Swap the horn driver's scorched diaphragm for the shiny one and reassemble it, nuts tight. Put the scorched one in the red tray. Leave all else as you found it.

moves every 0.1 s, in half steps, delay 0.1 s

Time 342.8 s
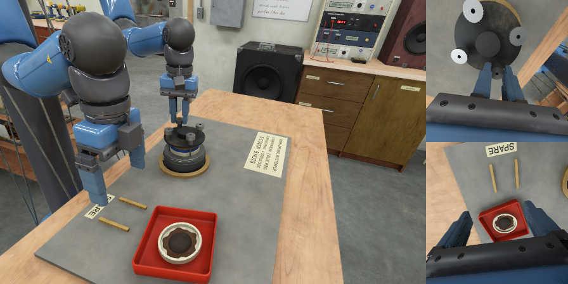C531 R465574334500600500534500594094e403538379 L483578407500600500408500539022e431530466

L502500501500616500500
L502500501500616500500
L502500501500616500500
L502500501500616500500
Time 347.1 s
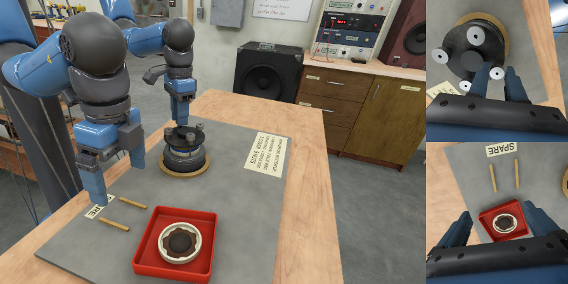C531 R465574334500600500534500594094e403538379 L483579407500600500428500570030e431530466

L500498500498384499500
L500498500498384499500
L500500500500386500500
L500500500500394500470
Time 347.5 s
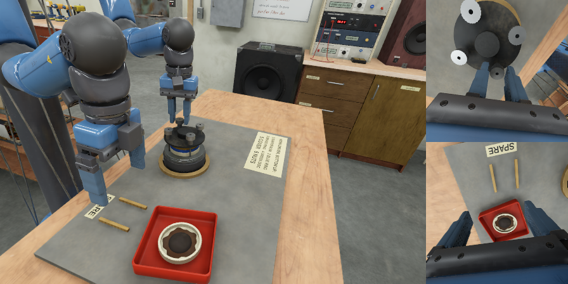C531 R465574334500600500534500594094e403538379 L483578407500600500401500488030e431530466

L500500500500434500500
L499500502500476500500
hold
hold
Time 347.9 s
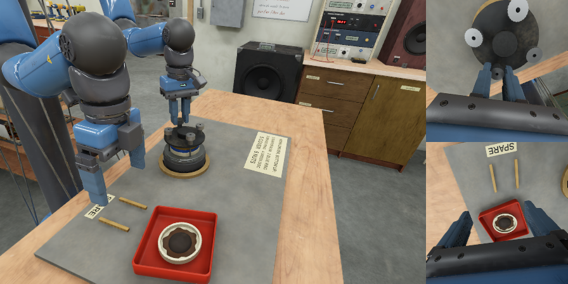C531 R465574334500600500534500594094e403538379 L483579407500600500414500449023e431530466

hold
L500498500500510500500
L500498500500550500500
L500498500500594500500
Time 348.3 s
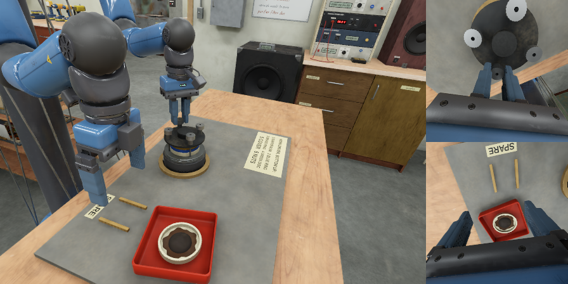C531 R465574334500600500534500594094e403538379 L483579407500600500403500474023e431530466

L500498500500612500500
L500498500500614500500
L500498500500616500500
L502498501500616500500
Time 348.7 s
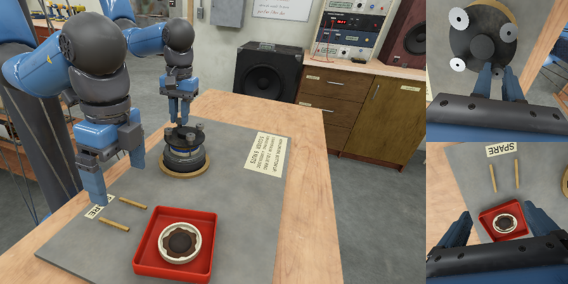C531 R465574334500600500534500594094e403538379 L483579407500600500413500549023e431530466

L502498501500616500500
L502498501500616500500
L502498501500616500500
L502498501500616500500
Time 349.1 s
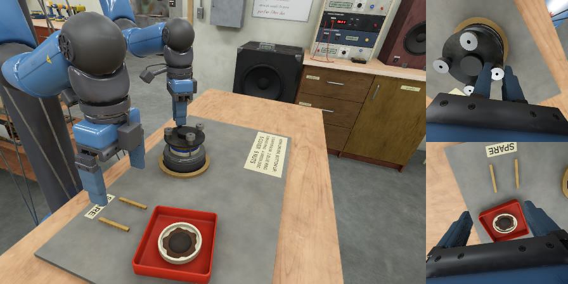C531 R465574334500600500534500594094e403538379 L483579407500600500483500599023e431530466

L502498501500614500500
L502498501500614500500
L500498500500616500500
L500498500500616500500
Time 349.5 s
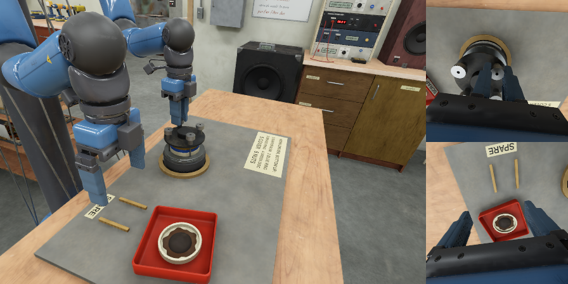C531 R465574334500600500534500594094e403538379 L483579407500600500566500575023e431530467

L501498498500616500500
L501498498500616500500
L500498500500616500500
L500498500500616500500
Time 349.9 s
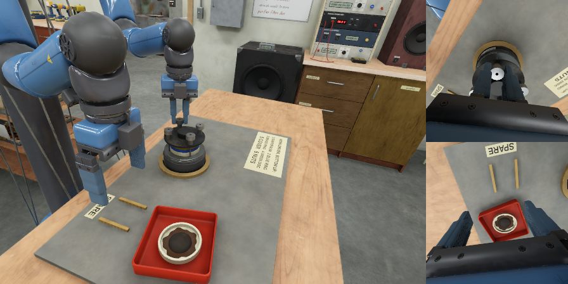C531 R465574334500600500533500594094e403538379 L483579407500600500600500496023e431530466

L500498500500616500500
L500498500500616500500
L500498500500614500500
L500498500500606500510
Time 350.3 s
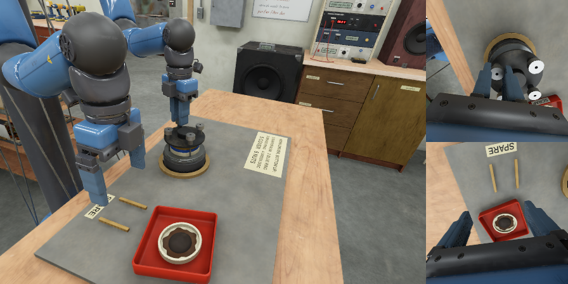C531 R465574334500600500534500594094e403538379 L483579407500600500560500420023e431530466

L500498500500566500507
L500498500500524500500
hold
hold
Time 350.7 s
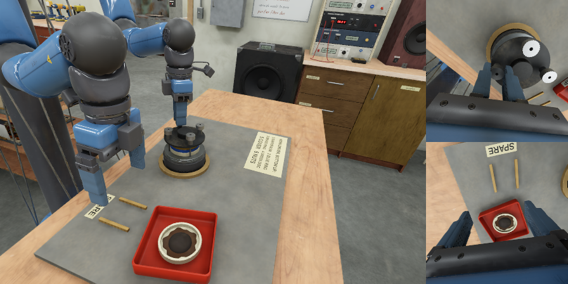C531 R465574334500600500534500594094e403538379 L483578407500600500533500406030e431530466

hold
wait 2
L498500499500450500500
L498500499500400500500
L499500502500386500500
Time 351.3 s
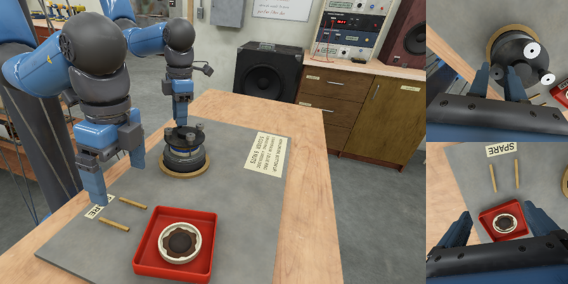C531 R465574334500600500534500594094e403538379 L483578407500600500557500418030e431530466

L499500502500384500500
L500500500500384500500
L500500500500384500500
L500498500500386500500
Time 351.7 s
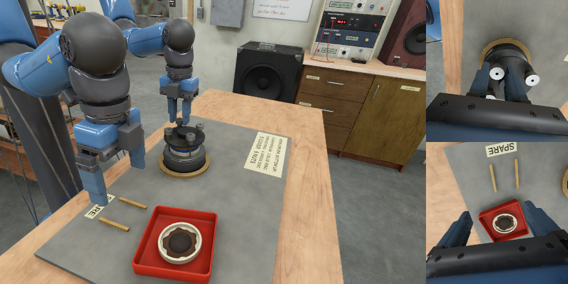C531 R465574334500600500534500594094e403538379 L483579407500600500600500493030e431530466

L500498500500386500500
L500500500500384500500
L500500500500384500500
L500498500500384500500
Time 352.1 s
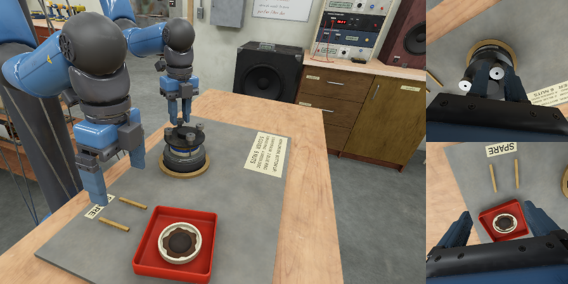C531 R465574334500600500534500594094e403538379 L483579407500600500569500573030e431530466

L500498500500384500500
L499500502500384500500
L499500502500384500500
L500500500500386500500
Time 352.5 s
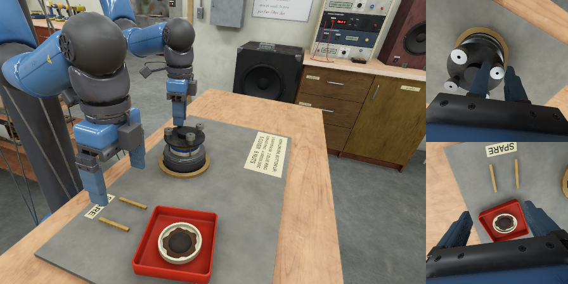C531 R465574334500600500534500594094e403538379 L483579407500600500486500599030e431530466

L500500500498386499500
L500500500498384499500
L500500500500384500500
L500498500500384500500
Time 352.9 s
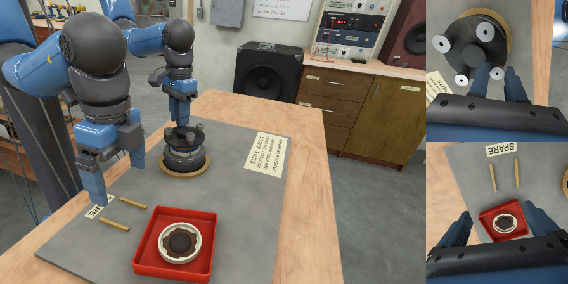C531 R465574334500600500534500594094e403538379 L483579407500600500409500542030e431530466

L498498499500384500500
L498500499500384500500
L500500500500394500470
L499500502500434500500
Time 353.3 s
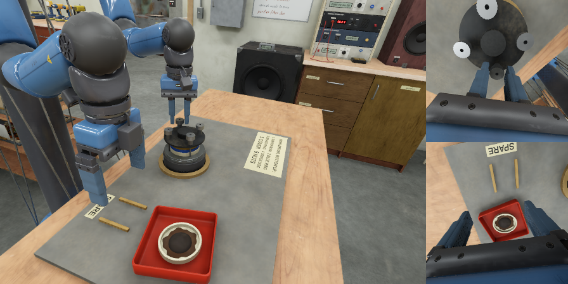C531 R465574334500600500534500594094e403538379 L483579407500600500406500467030e431530466

hold
hold
L500498500
hold
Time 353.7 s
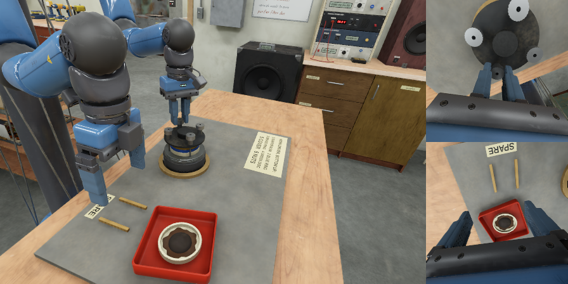C531 R465574334500600500534500594094e403538379 L483579407500600500414500450023e431530466

L500498500500508500500
L500498500500548500500
L500498500500594500500
L500498500500612500500
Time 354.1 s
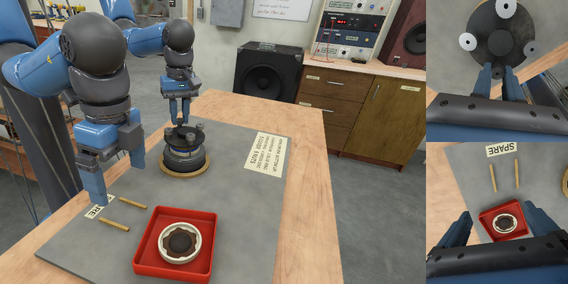C531 R465574334500600500534500594094e403538379 L483579407500600500401500485023e431530466

L500498500500614500500
L500498500500616500500
L500498500500616500500
L500498500500616500500
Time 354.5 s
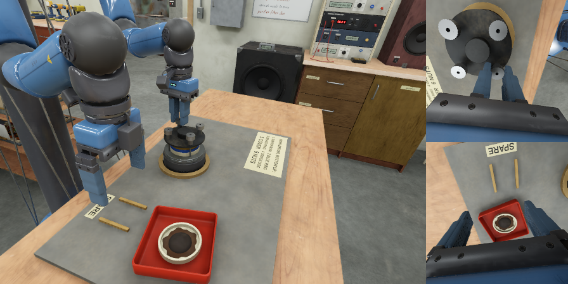C531 R465574334500600500534500594094e403538379 L483579407500600500434500575023e431530466

L500498500500616500500
L500498500500614500500
L500498500500614500500
L500498500500616500500
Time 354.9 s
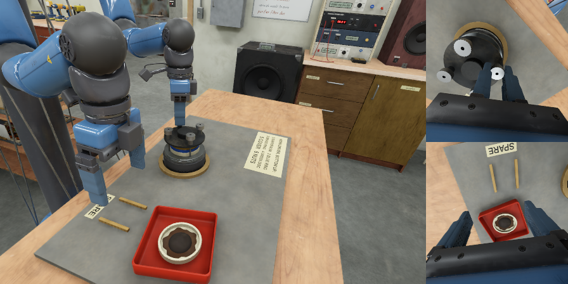C531 R465574334500600500534500594094e403538379 L483579407500600500505500600023e431530466

L500498500500616500500
L500498500500616500500
L500498500500616500500
L500498500500616500500
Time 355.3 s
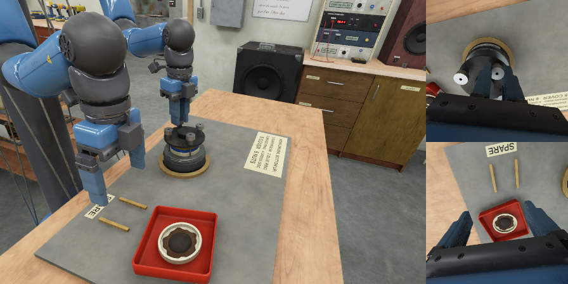C531 R465574334500600500534500594094e403538379 L483579407500600500581500559023e431530466

L500498500500616500500
L500498500500616500500
L500498500500616500500
L500498500500616500500
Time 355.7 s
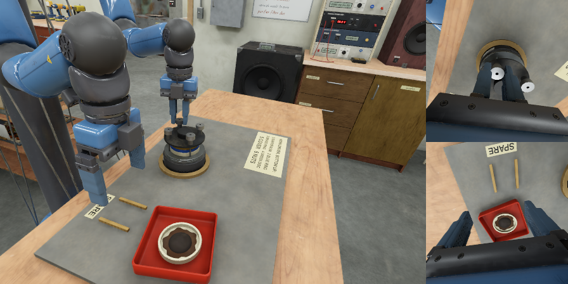C531 R465574334500600500534500594094e403538379 L483579407500600500596500474023e431530466

L500498500500616500500
L500498500500616500500
L500498500500606500510
L500498500500566500507
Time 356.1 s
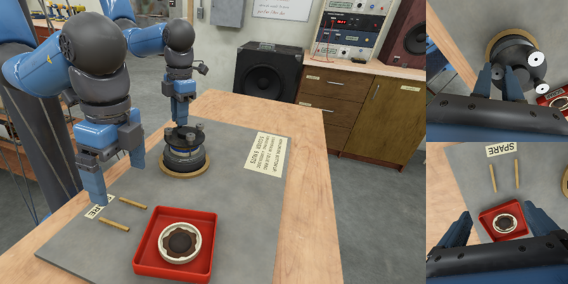C531 R465574334500600500534500594094e403538379 L483579407500600500538500407023e431530466

hold
hold
L499500502500500500500
hold
hold
L500500500
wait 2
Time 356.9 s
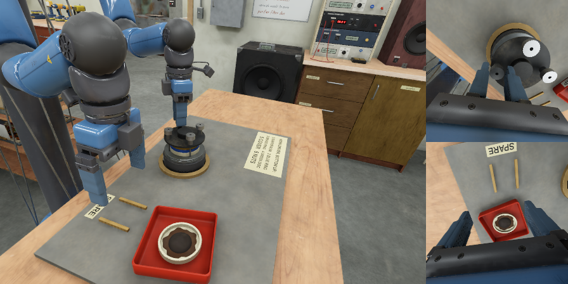C531 R465574334500600500534500594094e403538379 L483579407500600500533500406030e431530466

hold
L500500500500450500500
L500500500500402500500
L500500500500386500500
L499498502500384500500
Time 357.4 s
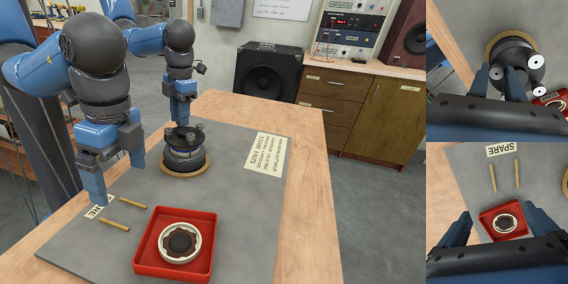C531 R465574334500600500534500594094e403538379 L483579407500600500580500441030e431530466

L499498502500384500500
L500500500500384500500
L500500500500384500500
L500500500500384500500
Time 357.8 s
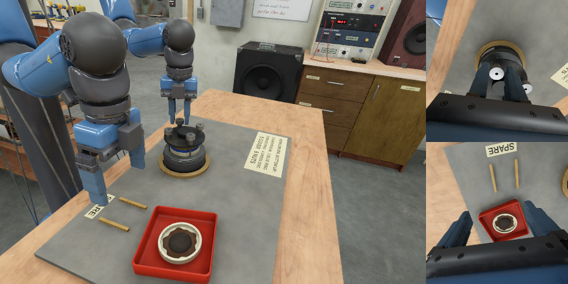C531 R465574334500600500534500594094e403538379 L483579407500600500597500525030e431530466

L498500499500384500500
L498498499500386500500
L500498500500386500500
L500500500500384500500
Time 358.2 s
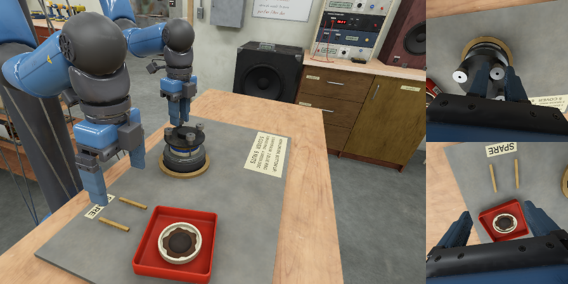C531 R465574334500600500534500594094e403538379 L483579407500600500542500591030e431530466

L499500502500384500500
L500500500500384500500
L500500500500384500500
L500498500498384499500
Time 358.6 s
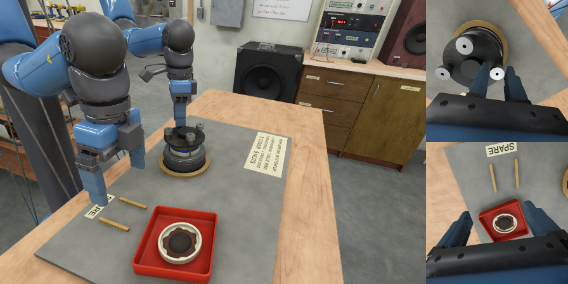C531 R465574334500600500534500594094e403538379 L483579407500600500455500589030e431530466

L499498502498384499500
L499500502500384500500
L500500500500386500500
L500500500500386500500
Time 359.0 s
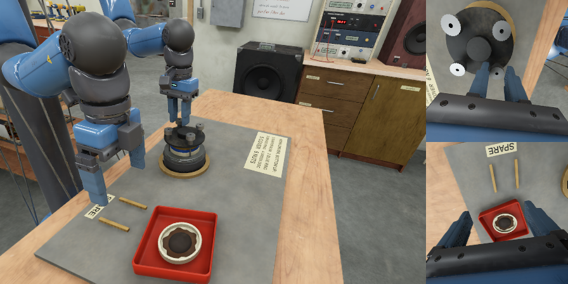C531 R465574334500600500534500594094e403538379 L483579407500600500402500521030e431530466

L500498500500384500500
L500498500500392500470
L500500500500434500500
L500500500500478500500
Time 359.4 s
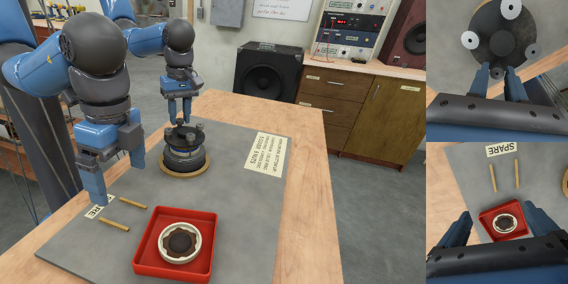C531 R465574334500600500534500594094e403538379 L483579407500600500413500451030e431530466

hold
hold
hold
L500500500500508500500
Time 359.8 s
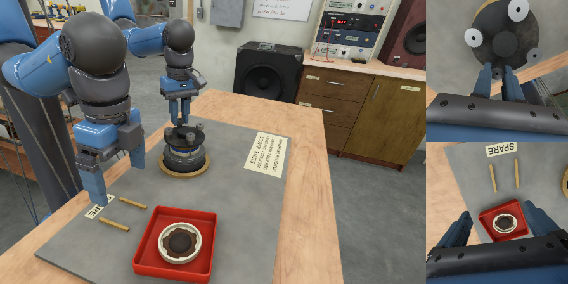C531 R465574334500600500534500594094e403538379 L483579407500600500414500450022e431530466

L500500500500550500500
L500500500500594500500
L500500500500612500500
L500500500500614500500
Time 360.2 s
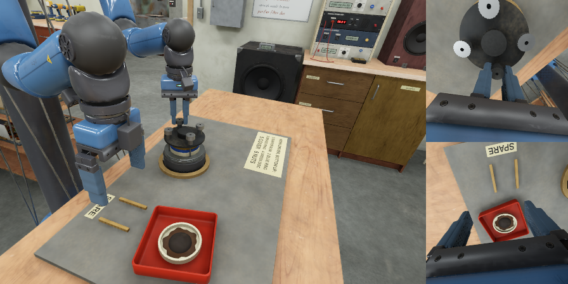C531 R465574334500600500534500594094e403538379 L483579407500600500400500507022e431530466

L500500500500614500500
L500500500500616500500
L500500500500616500500
L500500500500616500500
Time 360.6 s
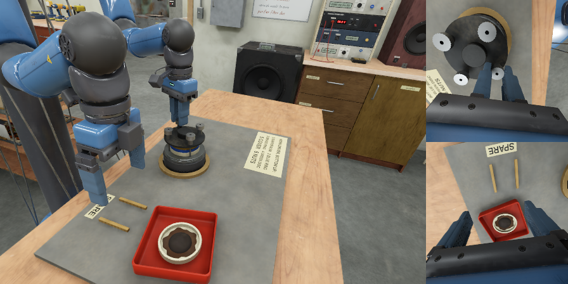C531 R465574334500600500534500594094e403538379 L483579407500600500442500582022e431530466

L500500500500616500500
L500500500500616500500
L500500500500616500500
L500500500500616500500
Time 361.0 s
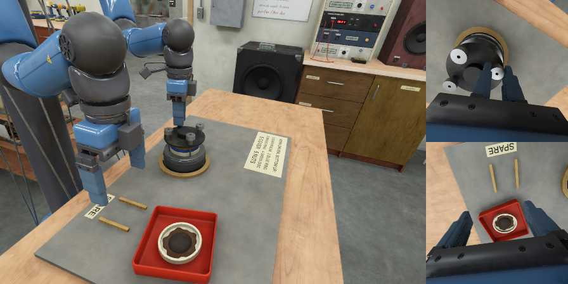C531 R465574334500600500534500594094e403538379 L483579407500600500528500596022e431530466

L500500500500614500500
L500500500500614500500
L500500500500616500500
L500500500500616500500
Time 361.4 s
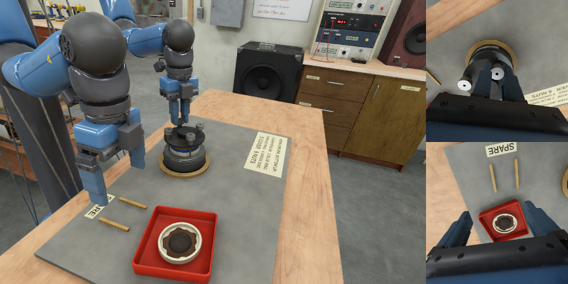C531 R465574334500600500534500594094e403538379 L483579407500600500592500539022e431530467

L500500500500616500500
L500500500500616500500
L500500500500616500500
L500500500500616500500
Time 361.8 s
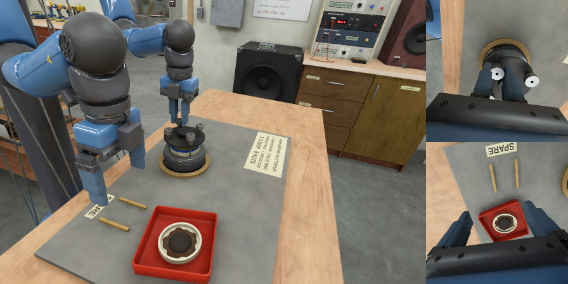C531 R465574334500600500534500594094e403538379 L483579407500600500588500453022e431530466

L500500500500616500500
L500500500500608500510
L500500500500566500508
hold
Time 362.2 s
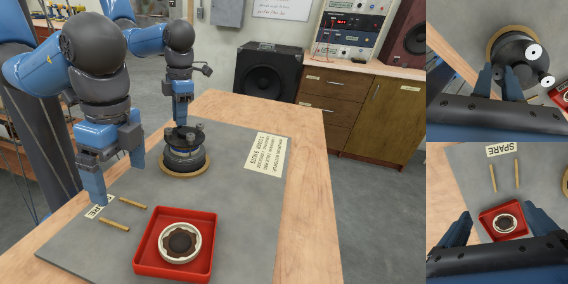C531 R465574334500600500534500594094e403538379 L483579407500600500535500406022e431530466

hold
L500498500500500500500
hold
hold
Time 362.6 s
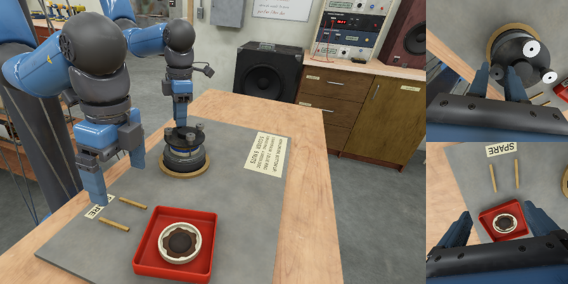C531 R465574334500600500534500594094e403538379 L483579407500600500533500406030e431530466

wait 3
L500500500500450500500
L500500500501400498500
L500500500501386498500
L497500501498386499500
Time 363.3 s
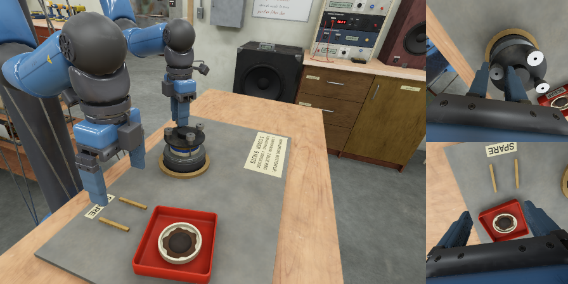C531 R465574334500600500534500594094e403538379 L483579407500600500574500432030e431530466

L499500502498386499500
L500500500500384500500
L500498500499384502500
L500498500499384502500
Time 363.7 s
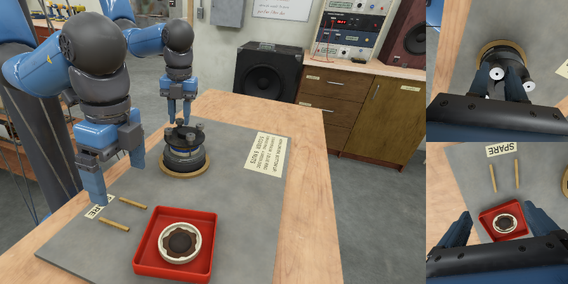C531 R465574334500600500534500594094e403538379 L483579407501600500599499515030e431530466

L500500500500384500500
L500500500500384500500
L500500500500384500500
L500500500500386500500
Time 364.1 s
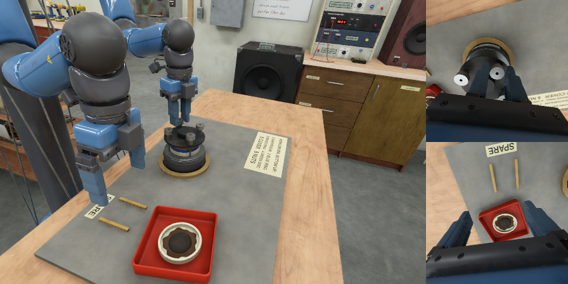C531 R465574334500600500534500594094e403538379 L483579407500600500551500586030e431530466

L500498500498386499500
L499498502498384499500
L499500502500384500500
L500500500499384502500
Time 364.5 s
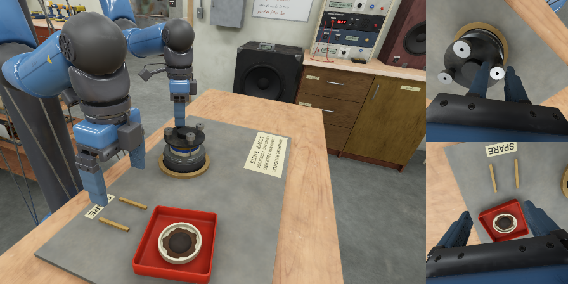C531 R465574334500600500534500594094e403538379 L483579407501600500455500589030e431530466

L500500500500384500500
L500500500500384500500
L498498499498386499500
L500498500498386499500
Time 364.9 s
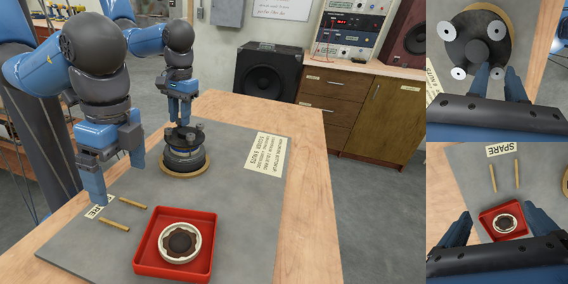C531 R465574334500600500534500594094e403538379 L483579407500600500405500532030e431530466

L500500500500384500500
L500500500500392500470
L499500502500434500500
L499500502500478500500
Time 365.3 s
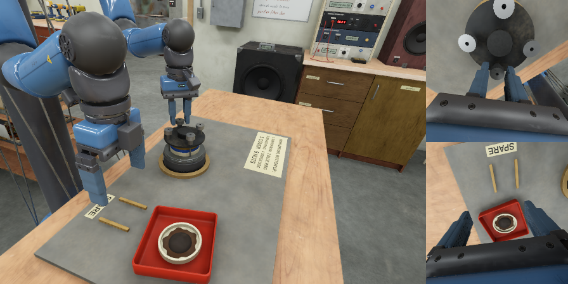C531 R465574334500600500534500594094e403538379 L483579407500600500413500451030e431530466

hold
hold
hold
L500498500500508500500
